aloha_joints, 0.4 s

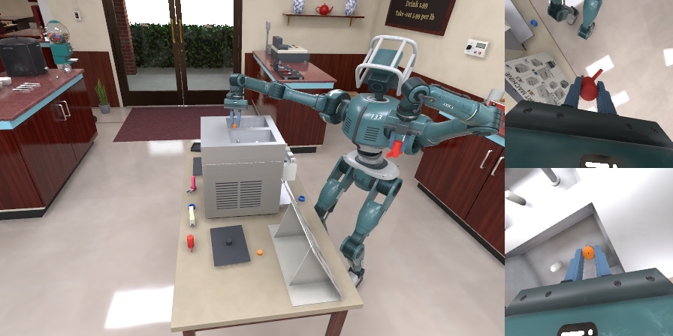R joints 103 58 -83 65 100 -95 -35, 555 -418 386, 22 22 -95, 71 -71 0, 20. L joints 145 49 -118 86 134 -115 -124, 383 292 512, -20 -7 -98, -31 95 -1, 27. Torso joints 364. Base. Camera 1332 665 944, -55 -66 -52, -78 62 3
[2.531, 0.849, -2.061, 1.504, 2.344, -2.008, -2.164, 0.25, 1.804, 1.008, -1.450, 1.135, 1.738, -1.657, -0.614, 0.19, 0.364, 0.000, 0.000, 0.000]

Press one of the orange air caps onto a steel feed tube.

[2.532, 0.847, -2.061, 1.503, 2.345, -2.009, -2.164, 0.00, 1.803, 1.007, -1.448, 1.133, 1.738, -1.662, -0.613, 0.32, 0.363, 0.000, 0.000, 0.000]
